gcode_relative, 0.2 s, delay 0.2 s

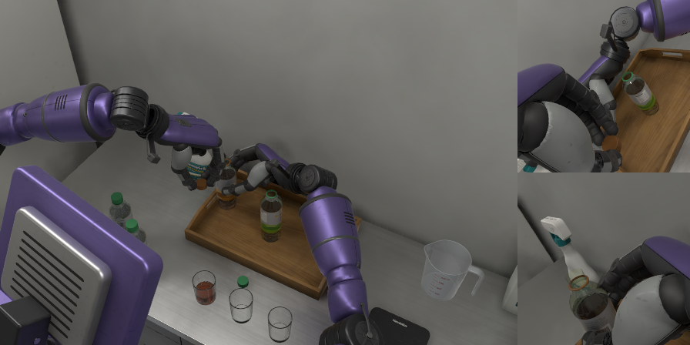R 889 139 122, -41 71 -57, 87 50 0, 54, tips 27 41 217, 42 121 219, 11 122 219, -18 75 98, -39 73 89. L 735 130 271, -1 -1 -100, -86 50 1, 22, tips 27 -57 217, 42 -106 219, 11 -104 219, -18 -75 98, -39 -73 89. Camera -193 -586 1491, 61 34 -72, 49 -87 0

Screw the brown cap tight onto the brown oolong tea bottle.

T1 G91 G1 X-0.1 Y0.0 Z0.0 A0.0 B0.0 C0.0 S39.1
T2 G91 G1 X31.8 Y2.8 Z8.4 A-0.1 B0.1 C7.6 S6.6
